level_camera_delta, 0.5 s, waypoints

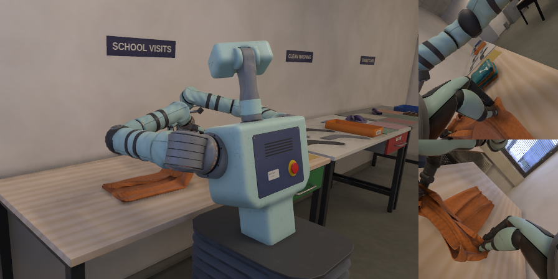R -127 379 1527, 10 99 7, -79 12 -60, 0, tips 14 33 106, 19 44 106, 3 41 106. L -22 379 1413, 9 99 12, -59 15 -80, 0, tips 10 -29 105, 14 -42 105, 2 -41 106. Base. Camera 1336, 1 24 97, 100 -5 0

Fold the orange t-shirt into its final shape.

R452470458502502498500t501524491i497486495m501494497 L452470459505500496500t504481493i502512495m502507496 B500499499
